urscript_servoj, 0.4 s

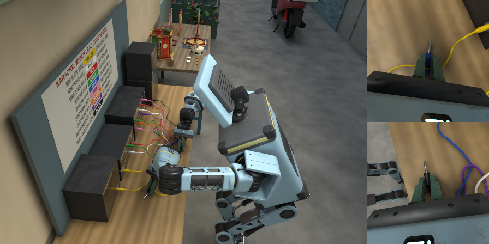R joints 126 65 -114 130 93 -37 -25, 401 -153 796, 8 62 -78, 99 -13 0, 13. L joints 130 19 -116 106 68 -98 146, 521 170 796, 34 53 -78, 84 -54 0, 13. Torso joints 322. Base. Camera 312 1086 1934, 5 -80 -60, -99 -10 4
servoj([2.1955, 1.1266, -1.9834, 2.2773, 1.6180, -0.6452, -0.4294]) # right
rq_move(226) # right
servoj([2.2711, 0.3361, -2.0226, 1.8570, 1.1891, -1.7048, 2.5530]) # left
rq_move(226) # left
set_torso([0.322])
set_base([0.000, 0.000, 0.0000])

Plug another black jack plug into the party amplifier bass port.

servoj([2.2719, 1.2686, -1.9283, 2.3809, 1.6471, -0.7394, -0.3606]) # right
rq_move(254) # right
servoj([2.2785, 0.3553, -2.0150, 1.8639, 1.1924, -1.6939, 2.5320]) # left
rq_move(254) # left
set_base([0.000, 0.000, -0.0001])
